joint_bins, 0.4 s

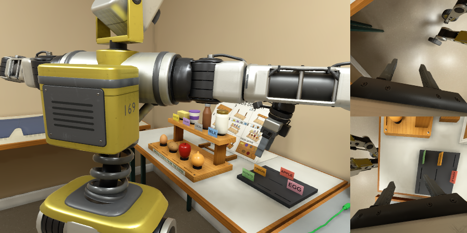R joints 83 98 -93 118 -81 72 -50, 321 -386 181, 9 25 -96, 93 -38 -1, 75. L joints 93 73 -108 119 -97 76 -32, 360 311 143, 0 0 -100, -98 -19 0, 59. Torso joints 452. Base. Camera -445 -295 462, 93 28 -24, 30 -95 3

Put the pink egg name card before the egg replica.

142 154 106 68 176 121 56 173 128 128 128 128 128 128 128 136 128 128 128 128
